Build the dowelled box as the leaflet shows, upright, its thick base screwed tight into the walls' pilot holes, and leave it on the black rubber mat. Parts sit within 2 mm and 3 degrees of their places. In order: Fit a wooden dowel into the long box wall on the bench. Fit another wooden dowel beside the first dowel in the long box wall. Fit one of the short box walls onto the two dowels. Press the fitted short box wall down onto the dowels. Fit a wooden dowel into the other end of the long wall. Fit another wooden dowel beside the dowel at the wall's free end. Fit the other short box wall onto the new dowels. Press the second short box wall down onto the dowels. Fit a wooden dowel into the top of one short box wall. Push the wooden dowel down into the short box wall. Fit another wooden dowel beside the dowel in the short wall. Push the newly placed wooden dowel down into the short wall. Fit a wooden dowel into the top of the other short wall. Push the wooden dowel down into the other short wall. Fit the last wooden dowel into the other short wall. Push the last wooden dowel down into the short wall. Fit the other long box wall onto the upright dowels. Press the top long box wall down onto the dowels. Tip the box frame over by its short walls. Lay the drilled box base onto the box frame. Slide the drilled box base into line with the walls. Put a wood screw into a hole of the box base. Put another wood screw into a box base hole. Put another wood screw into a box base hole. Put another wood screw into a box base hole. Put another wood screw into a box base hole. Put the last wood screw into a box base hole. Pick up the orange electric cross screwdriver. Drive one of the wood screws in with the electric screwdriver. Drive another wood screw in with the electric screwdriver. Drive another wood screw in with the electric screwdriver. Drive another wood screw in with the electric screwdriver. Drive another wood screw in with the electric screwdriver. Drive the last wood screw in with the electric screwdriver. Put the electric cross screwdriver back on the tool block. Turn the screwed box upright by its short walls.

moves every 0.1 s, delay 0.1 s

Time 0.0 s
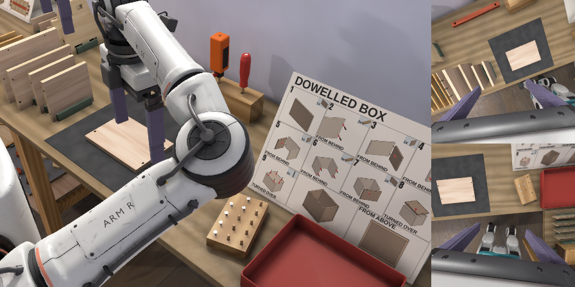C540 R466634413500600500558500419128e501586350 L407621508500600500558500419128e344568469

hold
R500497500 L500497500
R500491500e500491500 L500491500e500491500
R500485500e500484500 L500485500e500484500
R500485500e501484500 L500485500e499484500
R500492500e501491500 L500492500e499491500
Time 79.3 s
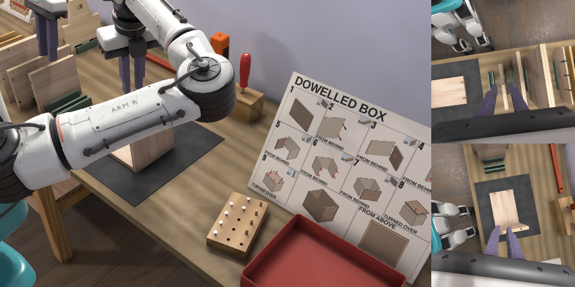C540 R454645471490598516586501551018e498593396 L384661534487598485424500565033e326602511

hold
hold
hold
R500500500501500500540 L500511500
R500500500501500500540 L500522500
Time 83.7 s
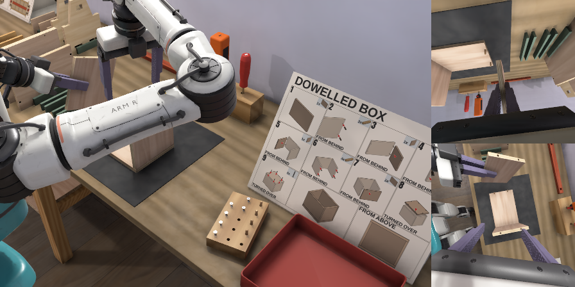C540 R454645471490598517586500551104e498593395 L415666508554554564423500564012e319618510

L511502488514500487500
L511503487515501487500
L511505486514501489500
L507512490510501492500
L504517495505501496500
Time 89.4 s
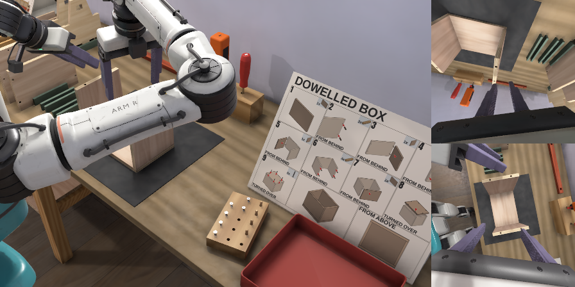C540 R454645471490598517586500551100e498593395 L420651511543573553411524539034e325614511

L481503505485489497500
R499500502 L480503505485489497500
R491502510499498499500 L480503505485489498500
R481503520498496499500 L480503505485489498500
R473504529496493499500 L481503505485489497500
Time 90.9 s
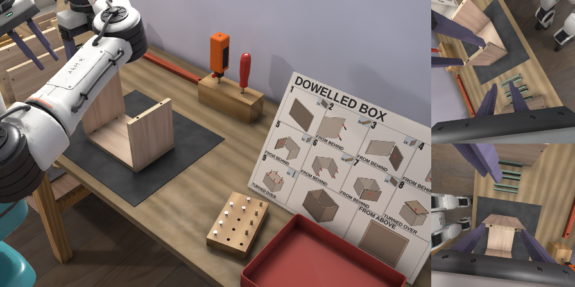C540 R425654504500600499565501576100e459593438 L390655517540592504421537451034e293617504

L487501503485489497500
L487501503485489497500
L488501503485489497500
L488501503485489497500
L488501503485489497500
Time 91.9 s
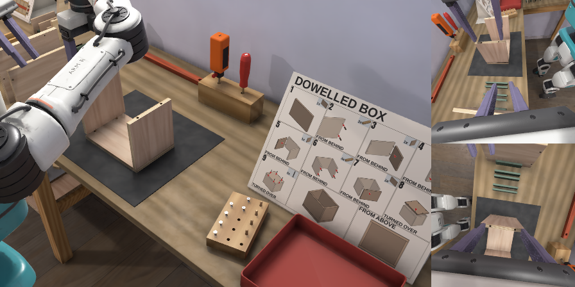C540 R425654504500600500565500576100e459593438 L377656520555579475453505412034e279618495

L498500501498498500500
hold
hold
hold
hold
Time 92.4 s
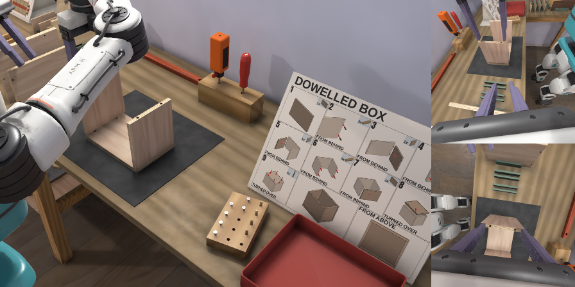C540 R425654504500600500565500576100e459593438 L375656521558577473457500409034e278618494

hold
R500508500
R499515500
R500517500
R500516500
R500520499
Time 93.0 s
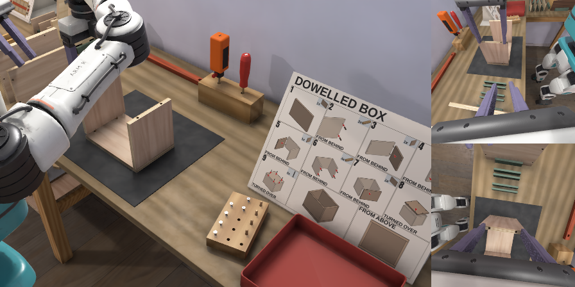C540 R425658505500600500565500576100e460595438 L375656521558577473457500410034e278618494

R500525499
R500524499496499503500
R500523499493499505500
hold
hold
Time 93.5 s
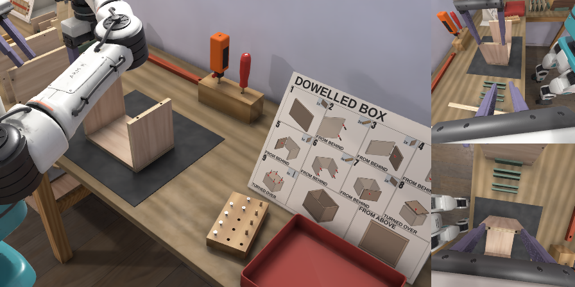C540 R426659505498600499565502576100e459597439 L375656520558577473457500410034e278618494

R498522496501499498500
R498522496506499494500
R500521499505499495500e509502496
R502522501501500498500
R502523502495500503500
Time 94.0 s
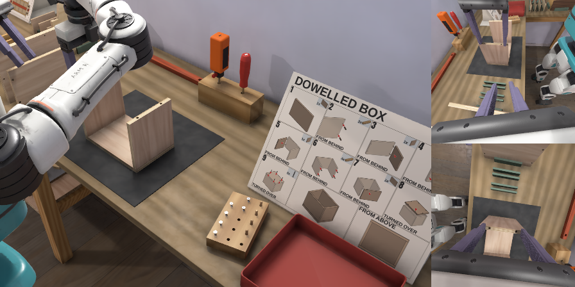C540 R424659504502600504565495576099e461595437 L375656520558577473457500410034e278618494

R502522501492500506500
R499521498493500504500
hold
R499522498498499501500
R499521497500499499500
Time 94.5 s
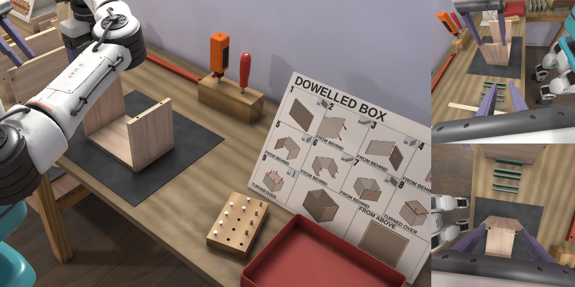C540 R425660505499600499565501576099e459597439 L375656520558577473457500410034e278618494

R500521498
R500520499499499500500
R500513499
R500506499
R500504499
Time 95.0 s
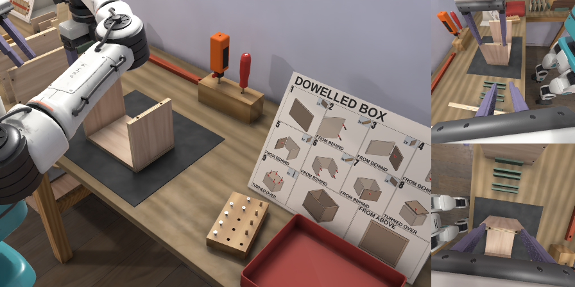C540 R425660505500600500565500576099e460597438 L375656520558577473457500410034e278618494

R500504499500499500500
hold
hold
hold
R502490498500500500460
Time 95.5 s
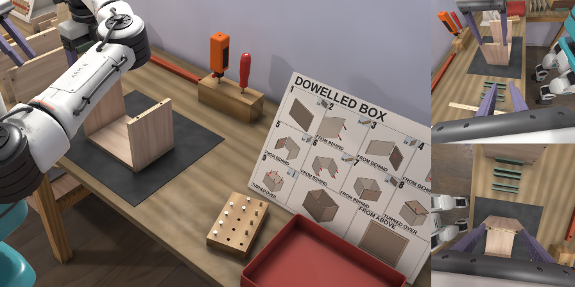C540 R425660504500600500565500576099e460597438 L375656521558577473457500410034e278618494

R505478495500500500460e504484495
R518477482500499499460e522484485
R530486467500499499460e540491474
R537493461500500500460e547496466
R538497459500500500460e544499463
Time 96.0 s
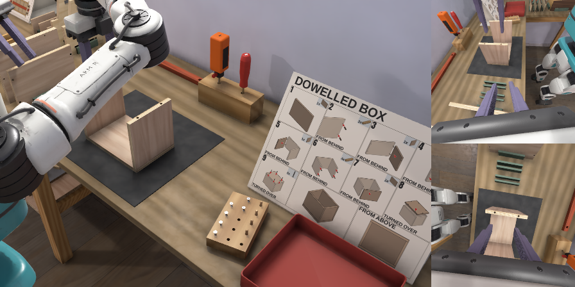C540 R434652495501600501564499577060e469591432 L375656521558577472457500410034e278618494

R537500459500500500460e540501461
R537502459499500500460e536502459
R538504459499500500475e532504458
R538506459e529506456
R537509459e525508455
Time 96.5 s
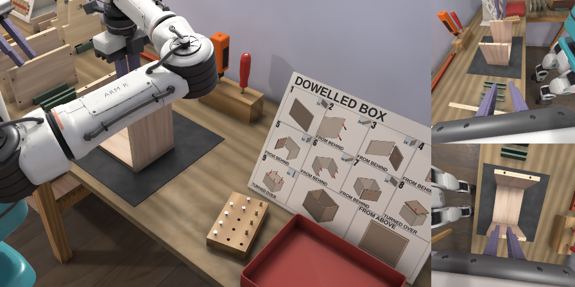C540 R455652473501600502564498577020e491592410 L376656521558577472457500410034e278618494

R537511459499499500500e522509453
R537512460
R536514461
R536516461
R536517462
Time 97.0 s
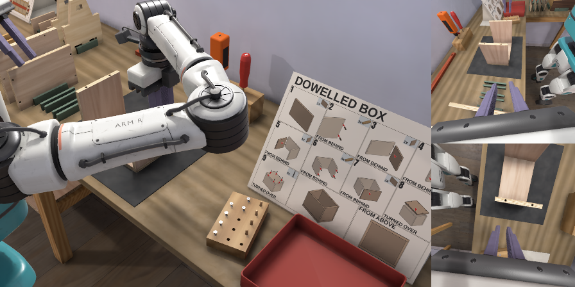C540 R473658453501600502564498577018e502597383 L376656521558577472457500410034e278618494

R535518462
R535520462499499500500
R535521463
R535522464499500500500
R535522464
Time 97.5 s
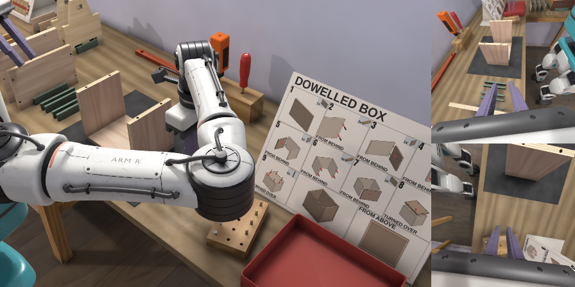C540 R494669431500600501563499578018e504604357 L376656521558577472457500410034e278618494

R536521464
R536521464
R535520465499499500500
R532518469
R527514475
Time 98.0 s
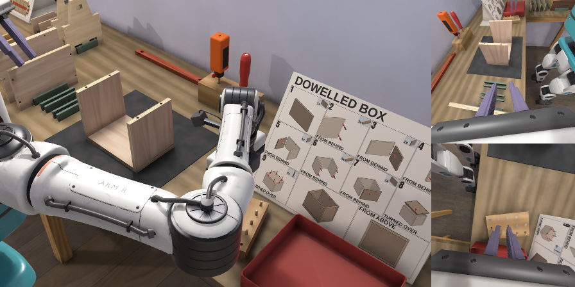C540 R514681411500600500562500578018e498608339 L375656521558577473457500410034e278618494

R515508486
hold
R500500500
R500500500
hold
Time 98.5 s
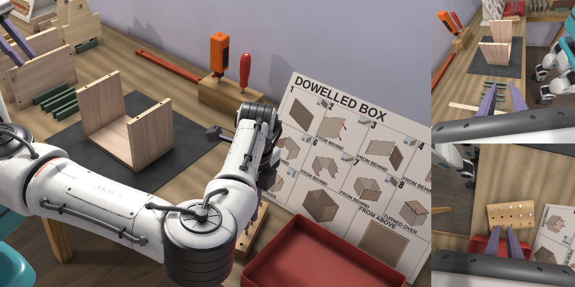C540 R519684406500600500562500578018e497608335 L375656521558577473457500410034e278618494

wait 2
R500509500
R500518500
R500519500
R501515500
R500509500
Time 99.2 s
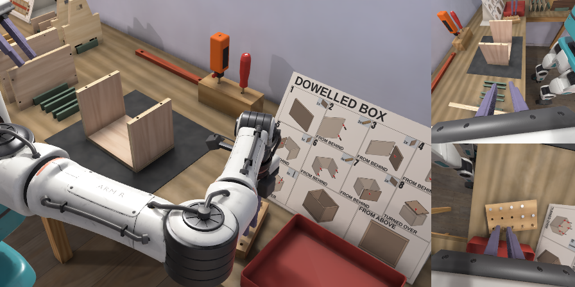C540 R519690406500600500562500578018e497609335 L376656521558577473457500410034e278618494

hold
hold
hold
R500500500500500500482
hold
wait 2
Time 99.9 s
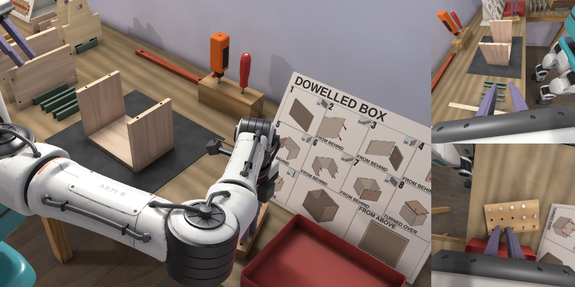C540 R519692406500600500562500578018e497609336 L376656521558577473457500410034e278618494

hold
hold
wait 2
R500488500
R499477502
R492471512500501500500
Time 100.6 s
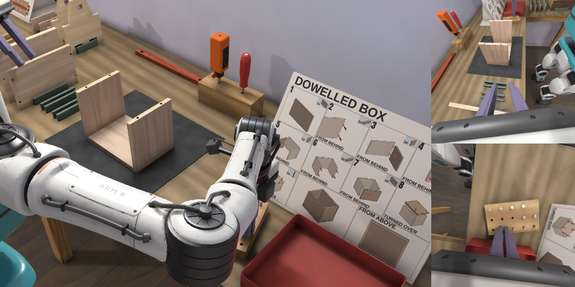C540 R519690406500600500562500578004e497609335 L376656521558577473457500410034e278618494

R485472523
R479475534e511493526
R475478539
R474479541500501500500
R472481540
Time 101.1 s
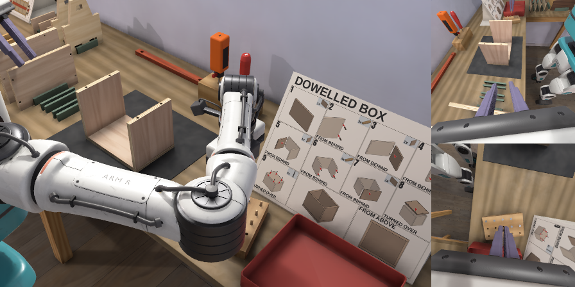C540 R511676420501600500563500578004e501606345 L376656521558577473457500410034e278618494

R473481540
R473480541
R472480541
R472480541e500487544
R472481540e497486544
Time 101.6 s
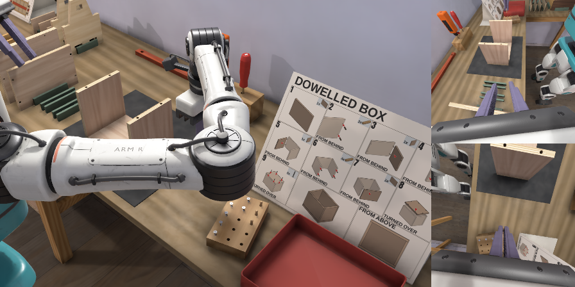C540 R497666439500600500564500577004e504602367 L376656521558577473457500410034e278618494

R472482540e494488544
R472483541e491490545
R471483541e487489545
R471485541
R472487540
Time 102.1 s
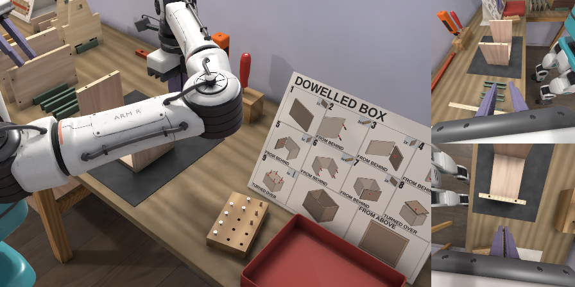C540 R480655464500600499564500577004e500595392 L376656521557577473457500410034e278618494

R475490536
R480492528501499500500
R489496516
hold
hold
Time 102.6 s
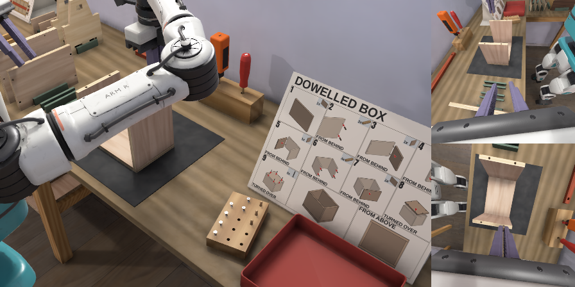C540 R468650480500600500563500578004e491593410 L375656521558577473457500410034e278618494

hold
hold
hold
hold
R502509499499500500500
R503517498
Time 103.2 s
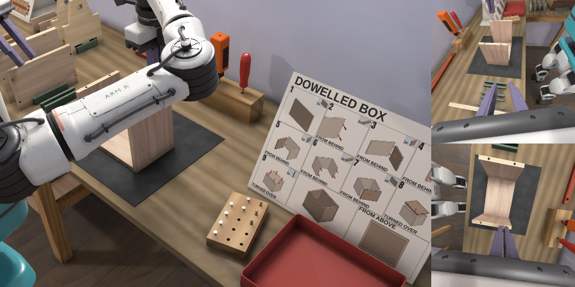C540 R468650480500600500563500578004e491593409 L376656521558577473457500410034e278618494

R502519499e503505498
R501515499
R500508500
hold
R500502500
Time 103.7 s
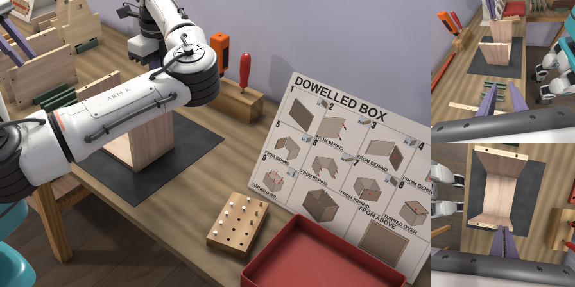C540 R469657480500600500563500578004e492595409 L375656521558577473457500410034e278618494

hold
R500503500
R500507500
R500511500
R500511500
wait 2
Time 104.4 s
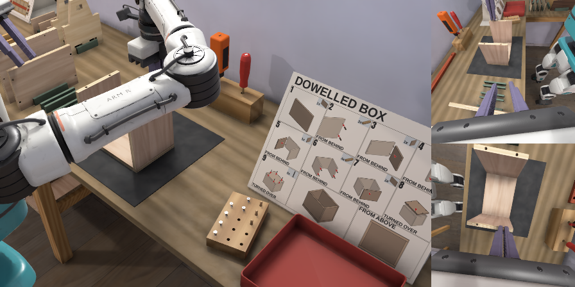C540 R469658480500600500563500578004e492596409 L375656521558577473457500410034e278618494

R500508500500500500514
hold
hold
R500506500499500501500
hold
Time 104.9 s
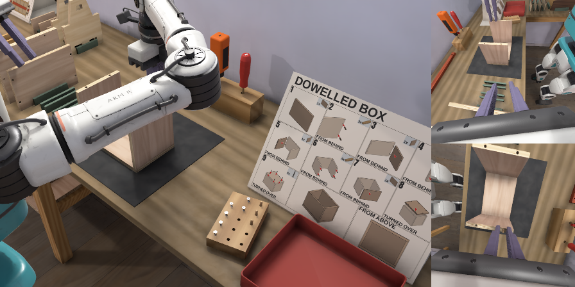C540 R469660480500600500563500578018e492597409 L375656521558577473457500410034e278618494

R500501500
hold
hold
R500491500
R499482499
R495487495
